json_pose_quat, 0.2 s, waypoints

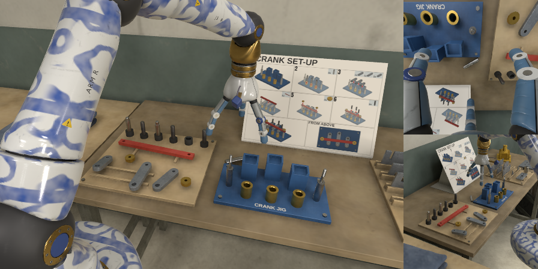R 540 -211 147, -1 1 -100, 50 87 0, 142, tips 0 -83 147, 70 40 147, -71 41 147. Base. Camera -106 -269 537, 81 20 -54, 24 -97 0
{"arm": {"position": [0.540, -0.211, 0.147], "rotation": [0.003, -0.259, -0.966, -0.002], "gripper": 0.142, "thumb": [0.000, -0.083, 0.147], "index": [0.070, 0.040, 0.147], "middle": [-0.071, 0.041, 0.147]}, "base": [0.000, 0.000, 0.000]}

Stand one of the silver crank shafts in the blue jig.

{"arm": {"position": [0.552, -0.209, 0.148], "rotation": [0.003, -0.309, -0.951, -0.002], "gripper": 0.125, "thumb": [0.000, -0.069, 0.147], "index": [0.061, 0.035, 0.147], "middle": [-0.061, 0.035, 0.147]}}
